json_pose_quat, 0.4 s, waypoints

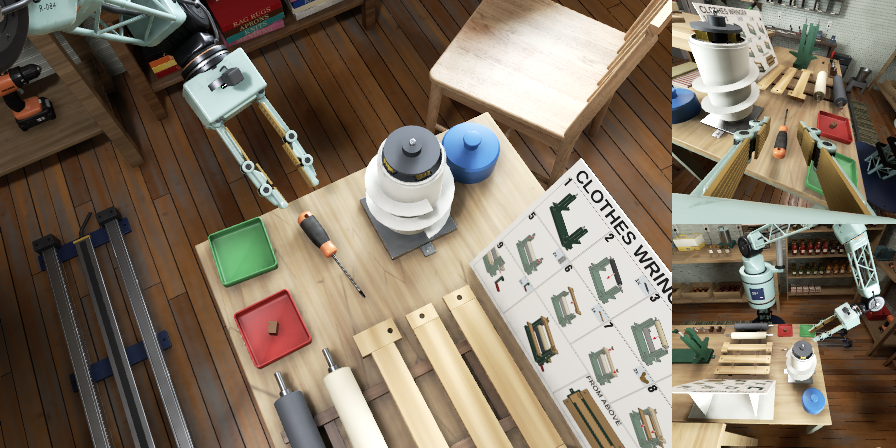R 666 443 128, 19 -83 -52, -97 -24 2, 54. Camera 599 -61 1034, 10 40 -91, 90 -42 -8
{"arm": {"position": [0.666, 0.443, 0.128], "rotation": [0.307, 0.690, -0.535, 0.378], "gripper": 0.054}}

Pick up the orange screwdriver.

{"arm": {"position": [0.660, 0.445, 0.073], "rotation": [0.312, 0.677, -0.541, 0.390]}}
